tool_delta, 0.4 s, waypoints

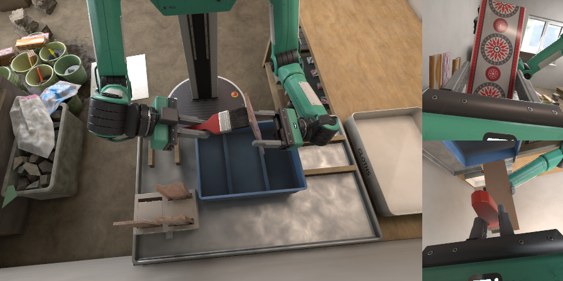R -32 474 235, 88 47 8, -8 -1 100, 19. L 103 530 263, -97 -24 -8, -8 0 100, 75. Base. Camera 1570, -3 92 40, 100 3 0

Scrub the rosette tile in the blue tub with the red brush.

R505500496499500500481 L500499500500499500490 B500500500
